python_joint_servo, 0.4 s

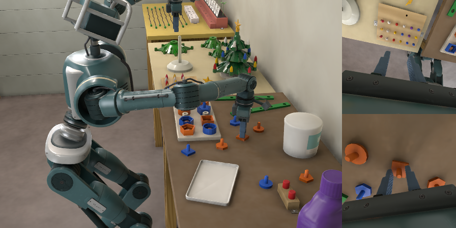R joints 103 22 -110 65 -73 82 -121, 579 -153 26, 0 0 -100, -34 -94 0, 29. L joints -9 125 27 84 124 -107 10, 379 443 283, -1 0 -100, 0 -100 0, 40. Torso joints 259. Base. Camera 181 -1631 862, 7 89 -45, 100 -9 -1
right.servo_j([1.794, 0.389, -1.918, 1.141, -1.271, 1.425, -2.104])
right.gripper.move(0.029)
left.servo_j([-0.160, 2.187, 0.468, 1.461, 2.172, -1.863, 0.178])
left.gripper.move(0.040)
torso.move(0.259)
base.move(0.000, 0.000, 0.000)

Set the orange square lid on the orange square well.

right.servo_j([1.793, 0.389, -1.918, 1.141, -1.272, 1.424, -2.104])
right.gripper.move(0.011)
